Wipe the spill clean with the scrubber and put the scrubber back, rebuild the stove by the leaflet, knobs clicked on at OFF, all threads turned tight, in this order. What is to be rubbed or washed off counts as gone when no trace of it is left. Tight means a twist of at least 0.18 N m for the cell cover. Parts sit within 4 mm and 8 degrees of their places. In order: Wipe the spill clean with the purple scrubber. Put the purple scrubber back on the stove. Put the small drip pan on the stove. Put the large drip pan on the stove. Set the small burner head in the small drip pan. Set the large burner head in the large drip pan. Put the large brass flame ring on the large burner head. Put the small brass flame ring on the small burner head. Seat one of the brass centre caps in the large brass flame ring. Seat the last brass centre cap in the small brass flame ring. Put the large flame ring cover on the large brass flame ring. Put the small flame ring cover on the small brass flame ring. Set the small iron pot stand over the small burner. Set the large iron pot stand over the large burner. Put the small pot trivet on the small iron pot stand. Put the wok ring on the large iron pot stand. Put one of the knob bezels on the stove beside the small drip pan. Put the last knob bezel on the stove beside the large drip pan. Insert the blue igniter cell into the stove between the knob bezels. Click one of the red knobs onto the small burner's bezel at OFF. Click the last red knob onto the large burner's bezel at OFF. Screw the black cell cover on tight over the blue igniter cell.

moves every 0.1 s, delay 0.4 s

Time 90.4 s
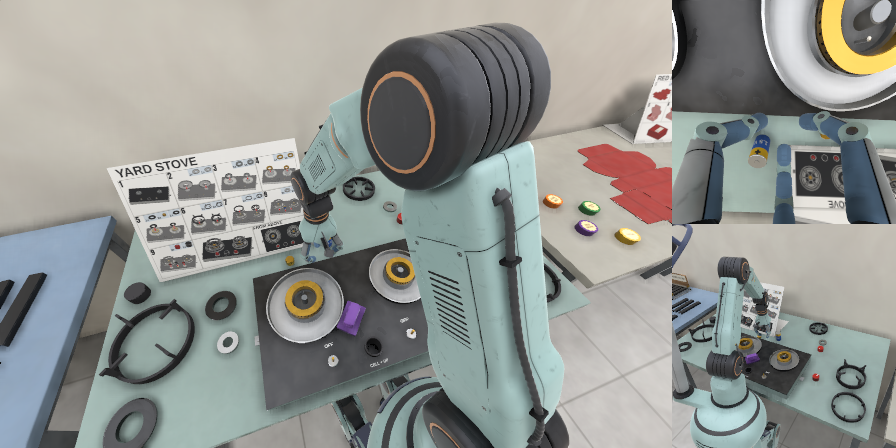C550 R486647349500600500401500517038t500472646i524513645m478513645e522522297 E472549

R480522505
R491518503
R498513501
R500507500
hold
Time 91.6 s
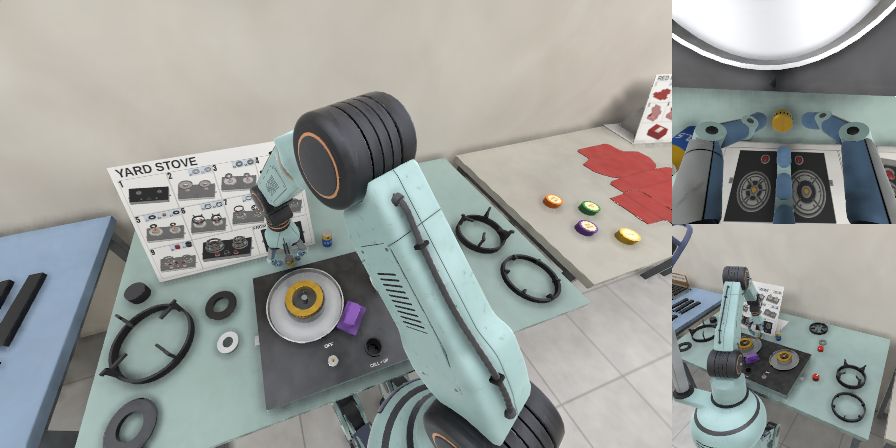C550 R462661354500600500401500517046t500470646i527515647m473515647e505538308 E472549

R500510500
R500506500
hold
hold
hold
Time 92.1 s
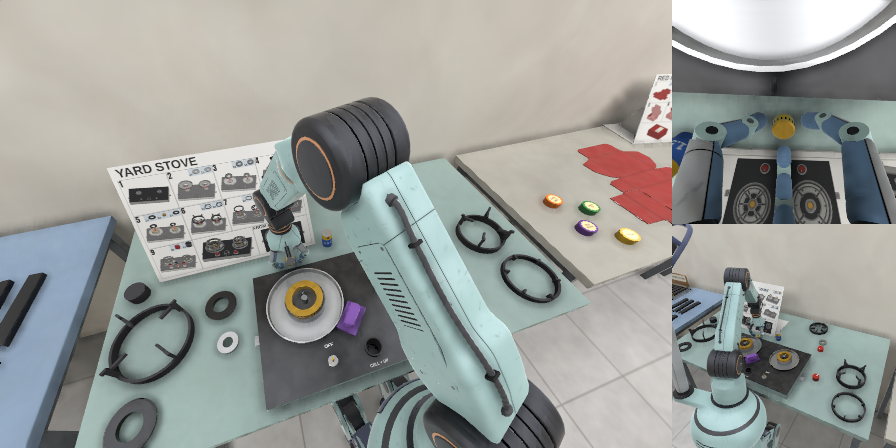C550 R463665354500600500401500517046t500470646i527515647m473515647e504540309 E472549

Rt500511500i490494500m510494500
hold
Rt500512500i489494500m511494500
Rt500511500i490494500m511494500
Rt500503498i495497497m505497497
Rt500507495i489494493m511494493
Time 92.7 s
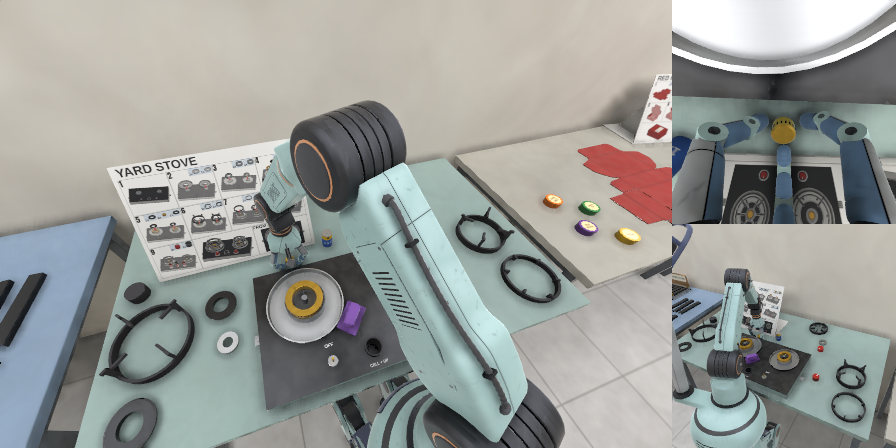C550 R463667354500600500401500517037t500475647i523513647m477513647e504541310 E472549

Rt500512493i483490489m516490489
Rt500512494i484491491m515491491
R501493500i485492492m515492492
R501482499
R503471493i486491492
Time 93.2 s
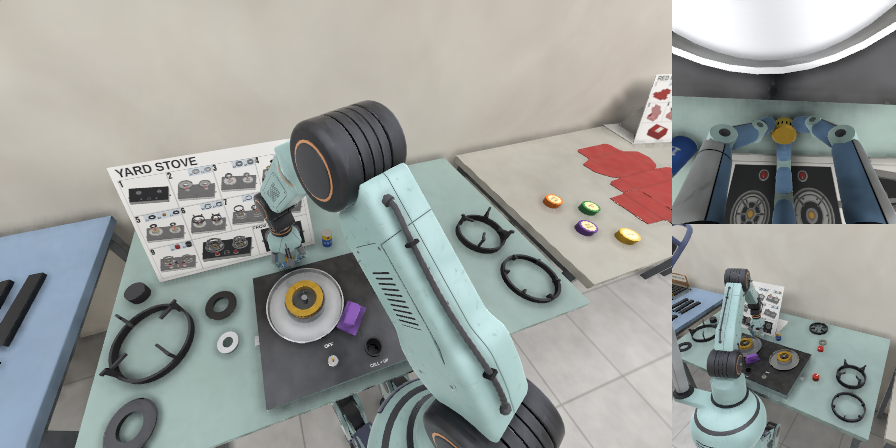C550 R463667354500600500401500517023t500481646i517510646m483510646e504541310 E472549

R506462485
R510462475
R514467466
R516474460
R518480457500500499500
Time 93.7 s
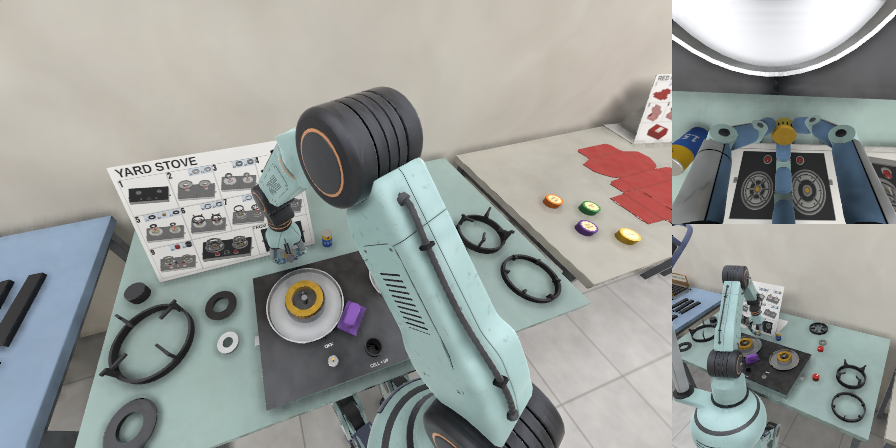C550 R464657352499600500402499517022t500481646i517510646m483509646e506537306 E472549

R518484456
R518487457
R516493461
R513502468
R509508478
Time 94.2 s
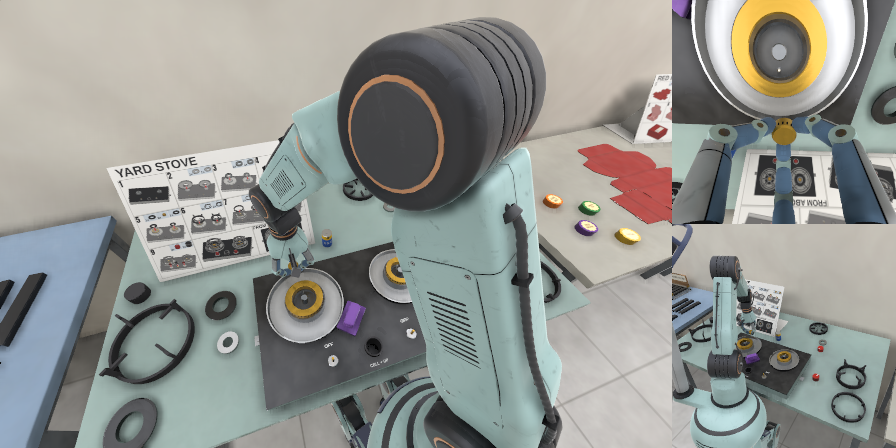C550 R472642332500600501401499517022t500481646i517509646m483509646e517520290 E472549

R503511490
R501509498
R500504500
hold
R500500500
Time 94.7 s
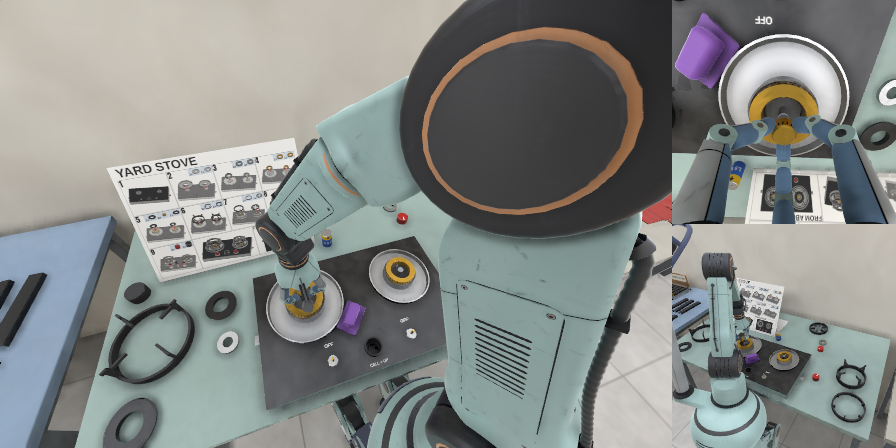C550 R479642316500600501401500517022t500481646i517509646m483509646e525513280 E472549

hold
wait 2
R500500500
R501502501
R501504501m515494492
R500505500
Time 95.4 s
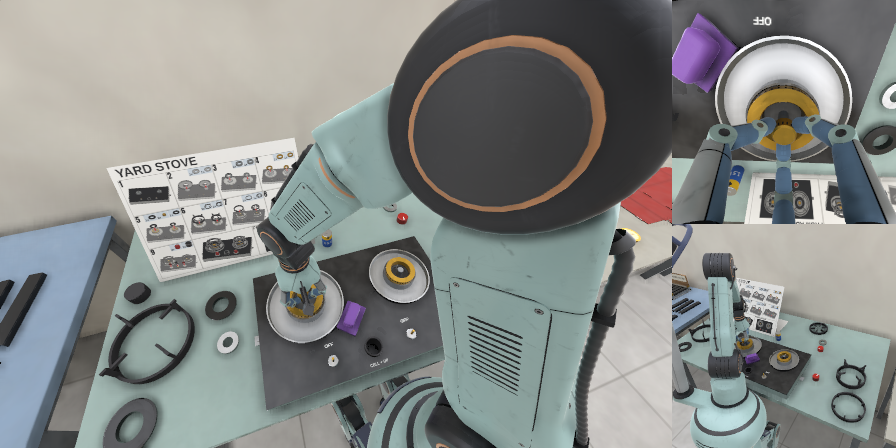C550 R480644315500600500401500517022t500481646i517509646m483509646e524514281 E472549

R500505500
R500505500
R500505500
R500506500
R500505500
R500499500
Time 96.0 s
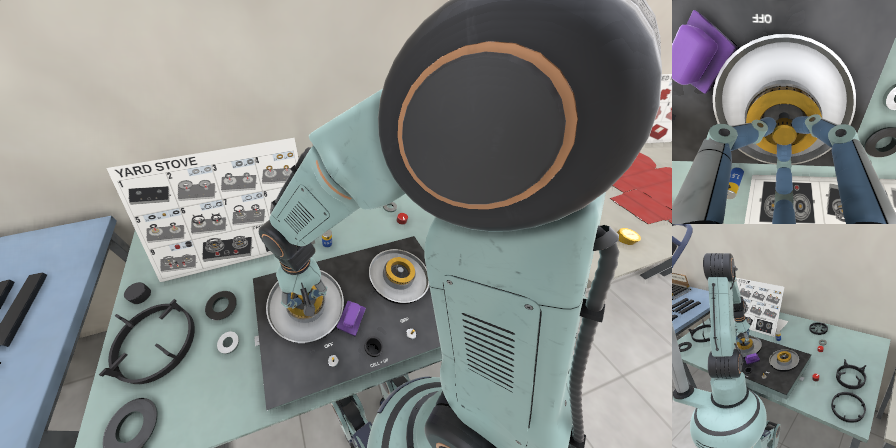C550 R480646316500600500401500517022t500481646i517509646m483510646e523515282 E472549

hold
hold
Rm514492493
hold
hold
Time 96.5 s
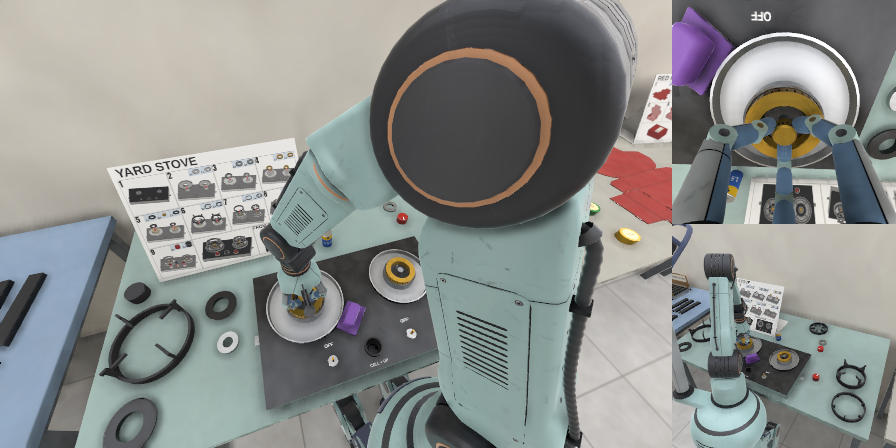C550 R480647316500600500401500517022t500481646i517510646m484510645e522515283 E472549

Rt500508497i490494495m510494496
Rt500502499i497498499m503498499
Rt500499500i501501500m499501500
Rt500497500i503502500m498502500
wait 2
Rt500498500
Ri501501500m498501500
R500499500t500498500
R500496500i501501500
R500493500m499500501
R500488500
R500486500
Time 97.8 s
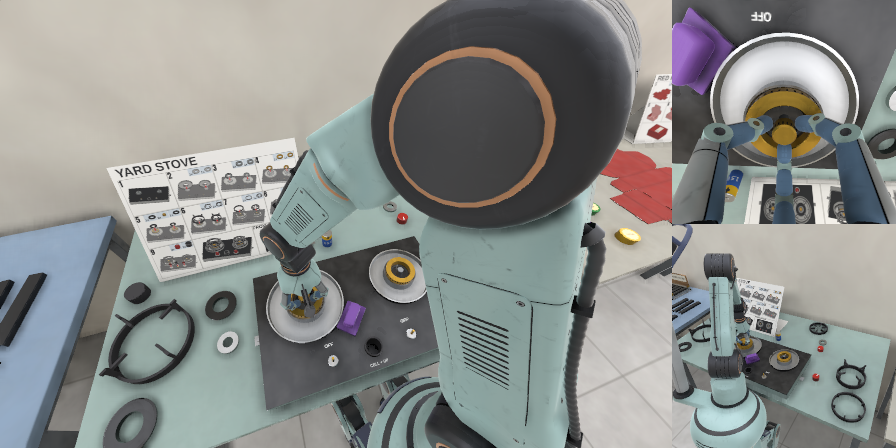C550 R480647316500600500401500517031t500477646i520512646m480512646e522515283 E472549

hold
hold
hold
R500501500
hold
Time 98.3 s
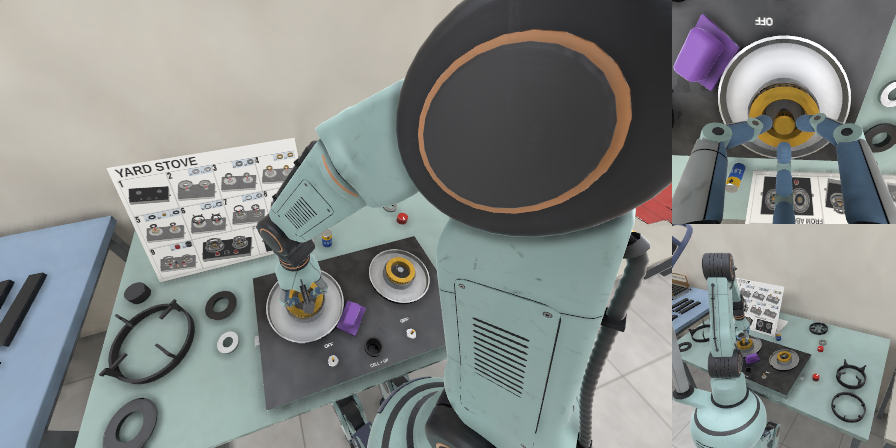C550 R480642316500600501401500517033t500476646i521513646m479512647e525514280 E472549

hold
Rt500504501i497498501m505497500
hold
Rt500504500i496498500
Rt500506500i495497500m505497500
Rt500506500i495497500m505497500
Rt500505500i495497500m505497500
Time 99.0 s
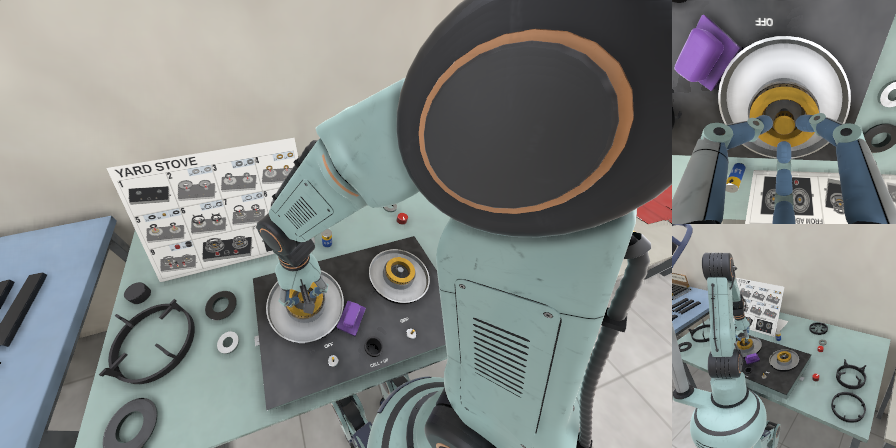C550 R480642316500600500401500517030t500477647i520512647m481511647e525514280 E472549

Rt500506500i495497500m505497500
Rt500505500i495497500m505497500
Rt500505500i495497500m505497500
Rt500506500i495497500m505497500
R500501500t500506499i495497499m505497499
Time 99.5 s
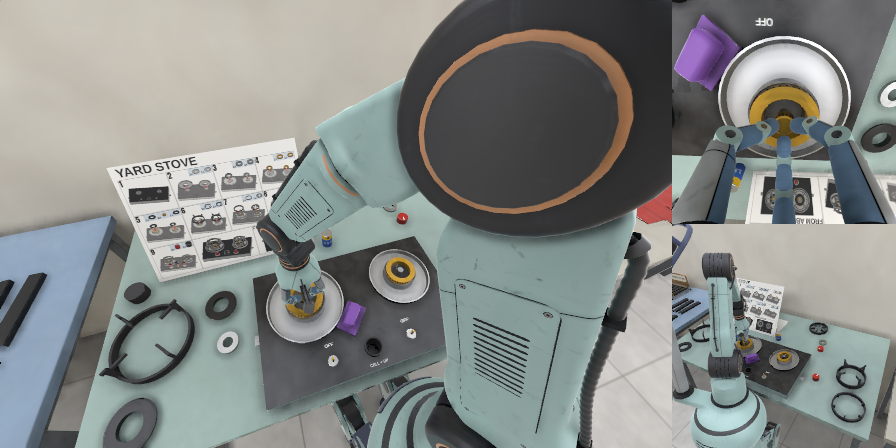C550 R480642316500600500401500517014t500485647i514508647m488507647e525514280 E472549

R500503500i495497499
R500506500t500507496i491495495m510494494
R500507500t500504498i494496497m506496497
R500509499i495497497m506496497
R500510499t500520488i476486481m525485480
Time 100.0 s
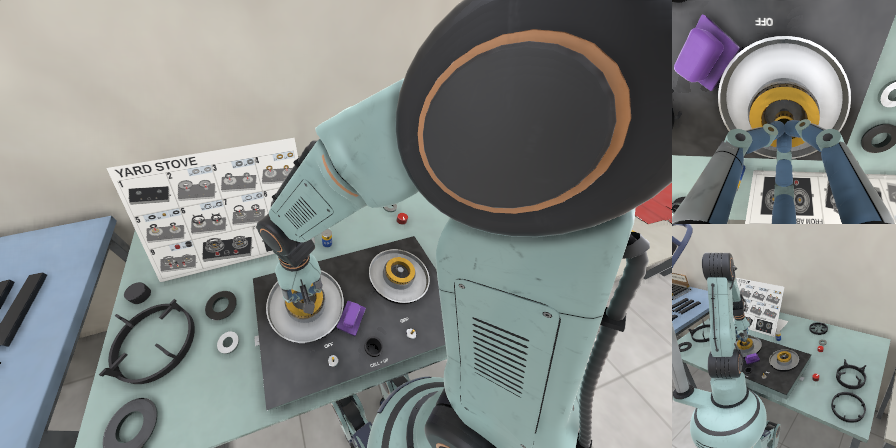C550 R480642316500600500401500517000t500493647i508505647m493504648e525514280 E472549

R500510500t500533474i462478459m539478458
R500511500t500538465i458476446m543475444
R500513499t500537467m542475446
R500514499499500500500i459476448
R500515499i459476449m542475447
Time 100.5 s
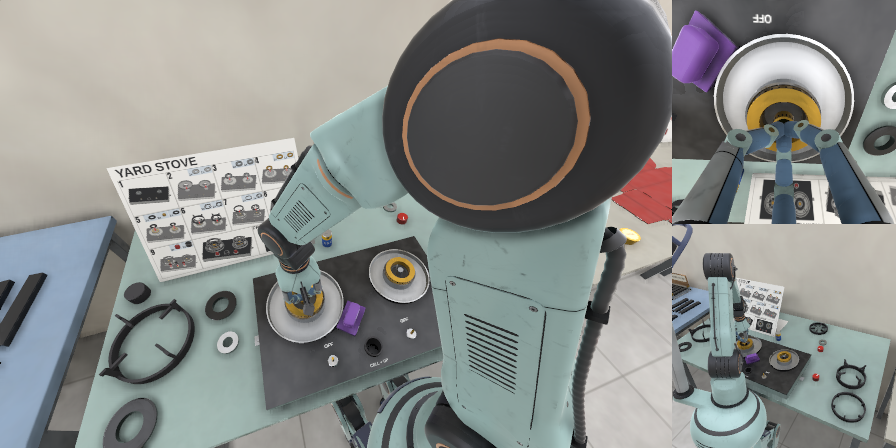C550 R479645316500600501401500517000t500494646i506503646m495503646e523515282 E472549

R500516499
hold
R500517499
hold
hold
R500510499
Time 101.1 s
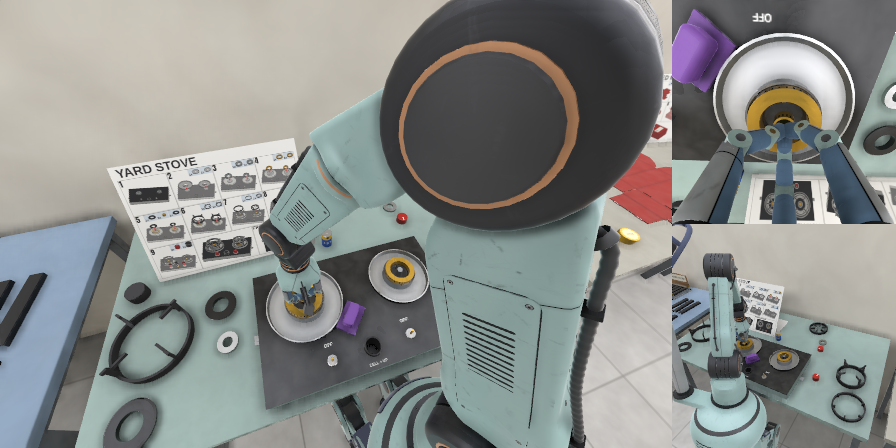C549 R479645316499600501401499517000t500495645i505503645m496503645e522515282 E472549

R500502499
R500494499
R500487499
R500489500
R500496500
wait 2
B500500499
